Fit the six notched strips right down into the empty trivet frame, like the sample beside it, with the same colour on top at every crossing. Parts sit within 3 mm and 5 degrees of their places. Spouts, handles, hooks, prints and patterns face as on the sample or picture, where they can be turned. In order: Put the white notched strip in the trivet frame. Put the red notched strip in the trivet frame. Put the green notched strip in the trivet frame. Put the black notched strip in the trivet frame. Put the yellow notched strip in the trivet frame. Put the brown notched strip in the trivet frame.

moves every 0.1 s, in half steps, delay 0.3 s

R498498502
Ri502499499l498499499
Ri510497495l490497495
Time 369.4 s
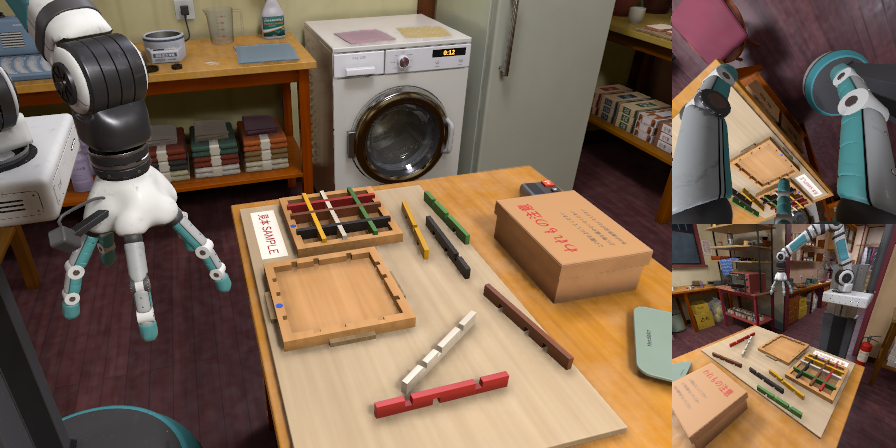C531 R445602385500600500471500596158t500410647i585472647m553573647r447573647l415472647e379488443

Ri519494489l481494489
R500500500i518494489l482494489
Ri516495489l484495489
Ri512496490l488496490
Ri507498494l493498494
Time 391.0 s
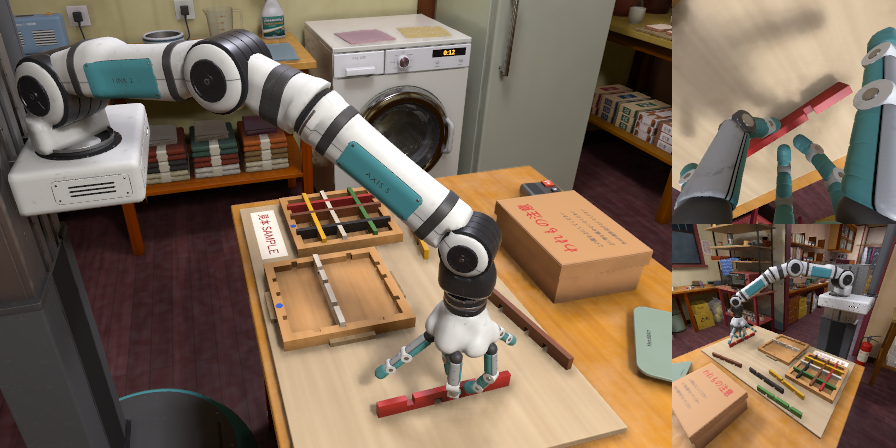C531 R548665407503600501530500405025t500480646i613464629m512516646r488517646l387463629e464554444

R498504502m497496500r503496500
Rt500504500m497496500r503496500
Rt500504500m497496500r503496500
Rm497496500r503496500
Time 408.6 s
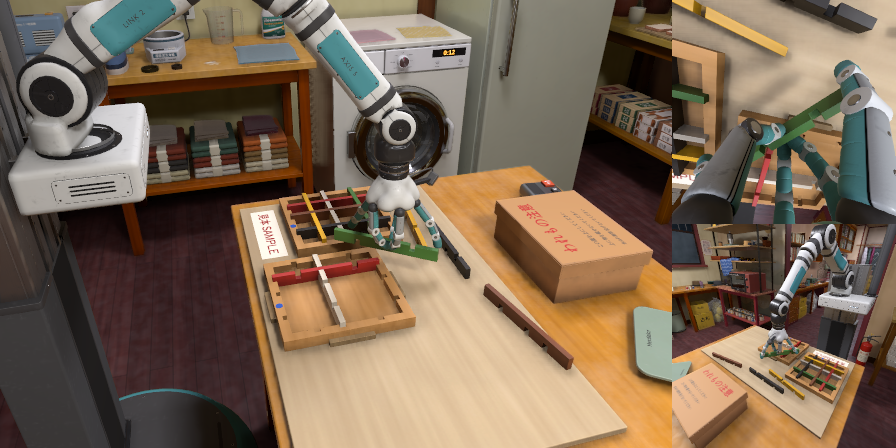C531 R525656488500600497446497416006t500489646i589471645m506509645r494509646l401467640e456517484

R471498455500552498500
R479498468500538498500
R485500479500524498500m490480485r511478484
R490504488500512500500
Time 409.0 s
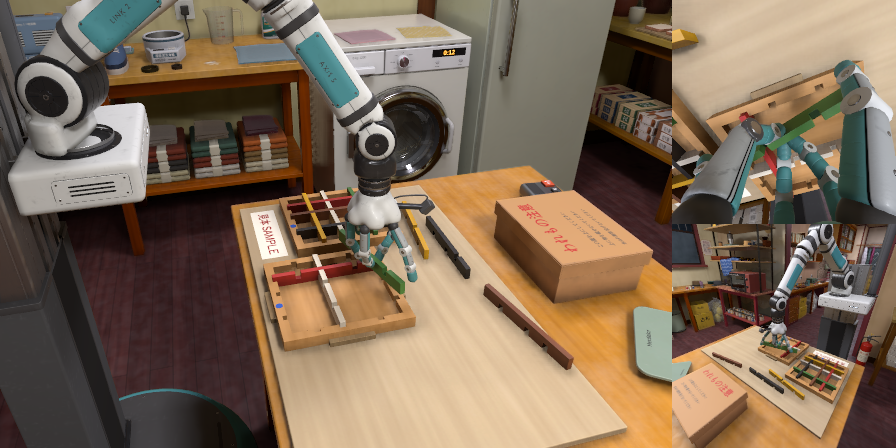C531 R517656475500600498412499453006t500489646i589471645m506509645r494509646l401467640e453513479

R495506493498506500500
R498508498
R498510500
R498508500
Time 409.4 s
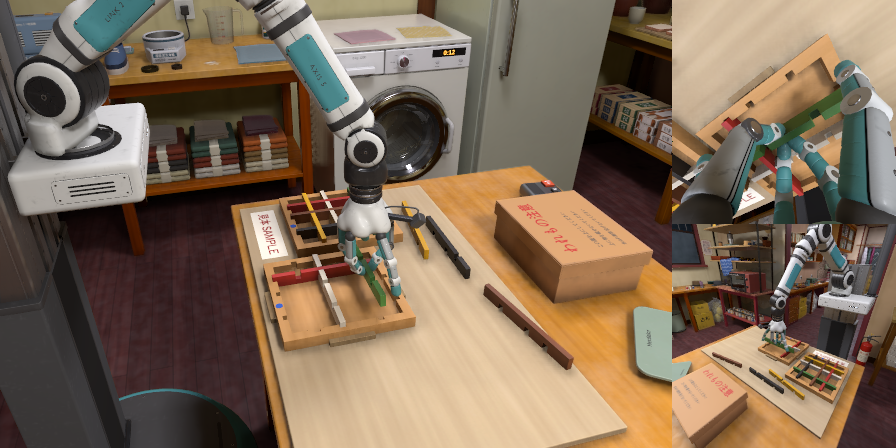C531 R514656470501600498404500472006t500489646i589471645m506509645r494509646l401467640e452512476

hold
R498500500
hold
hold
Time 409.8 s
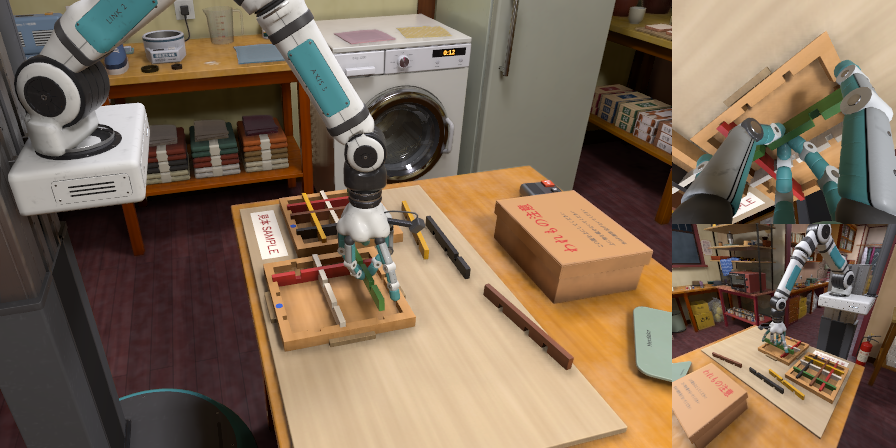C531 R514659470501600497404500473006t500489646i589471645m506509645r494509646l401467640e453514476

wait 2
Rr510478484
hold
R500498502
hold
R498498500502500500500
R498498500
hold
R498500500
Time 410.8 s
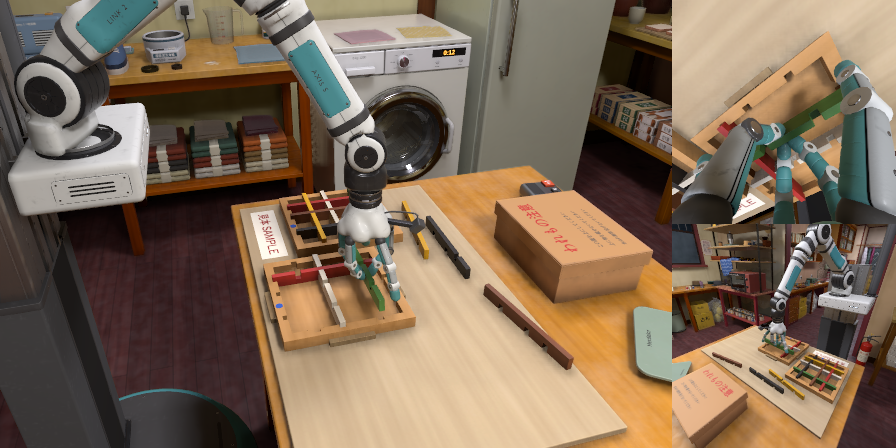C531 R514659470501600497404500472006t500489646i589471645m506509645r494509646l401467640e453514476

R498502500500498502500
R498504498501498506500
R498506498
R500506498
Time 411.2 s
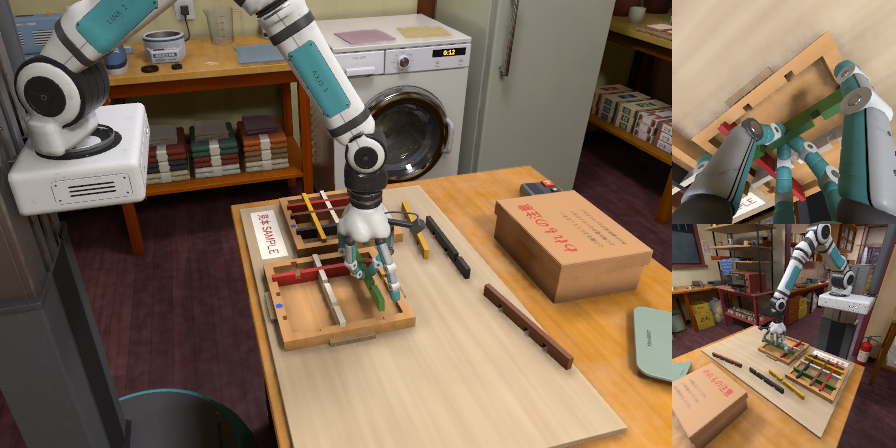C531 R514659470500600498404500472006t500489646i589471645m506509645r494509646l401467640e454514476

R498508500m491480485r509477484
R498510500
R500508500
R500504500
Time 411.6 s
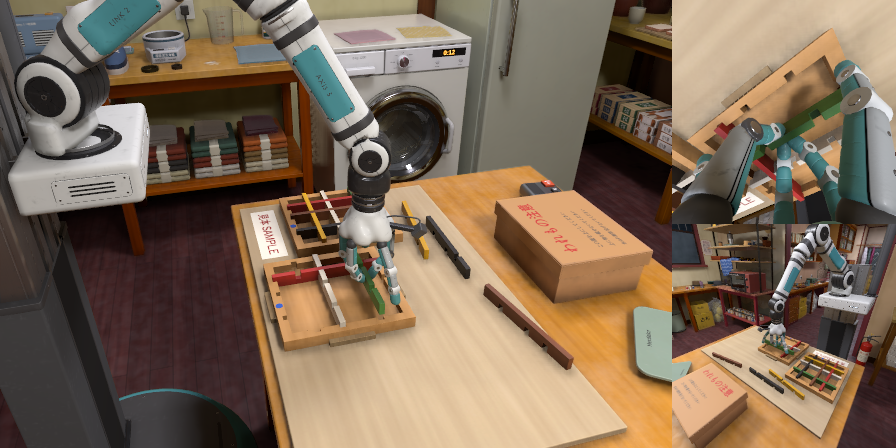C531 R514661470498600498404497472006t500489646i589471645m506509645r494509646l401467640e455516475

R498502500
R496502499
R496502499
R498504500
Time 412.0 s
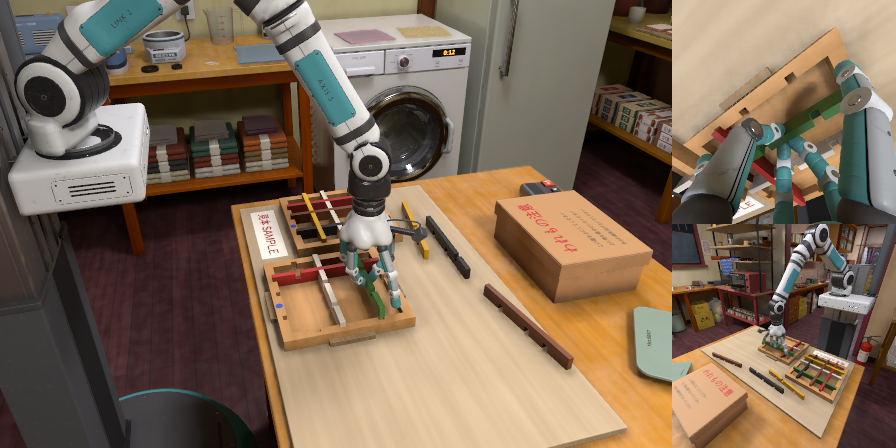C531 R514663470498600498404497472006t500489646i589471645m506509645r493509646l401467640e456517475

R498504500
R498506500
R498510500
R498510500
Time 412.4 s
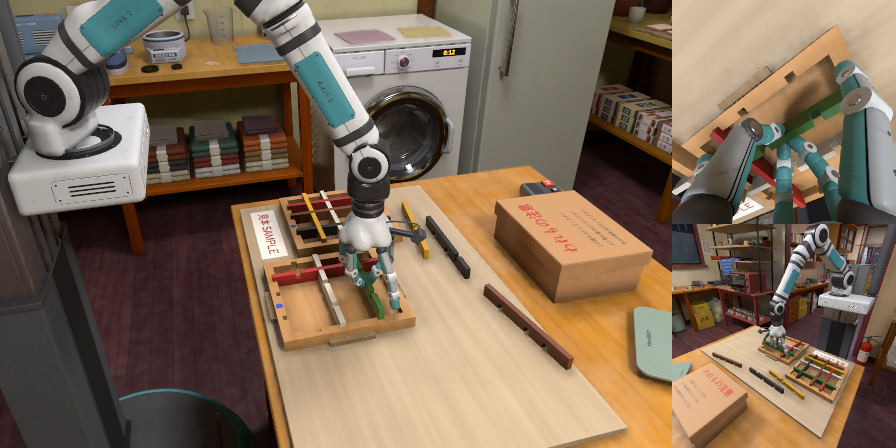C531 R514664470498600498404497472006t500489646i589471645m506509645r493509646l401467640e456518475

R498510500
R498508500
hold
hold
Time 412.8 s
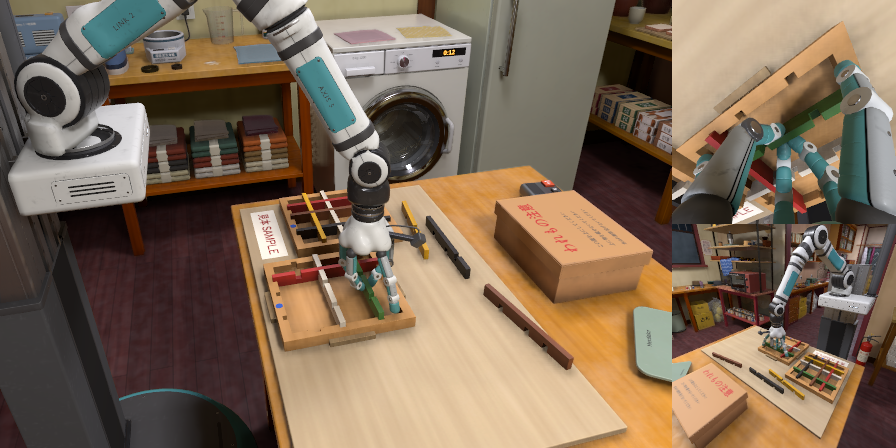C531 R514666470498600498404497472006t500489646i589471645m506509645r493509646l401467640e457519475

Rt500525482m490481486r510479485
Rt500513492m496490494r504489493
R498498498t500499500m500499500r500499500
Rm500501500r499500500
Rm501501500r500501500
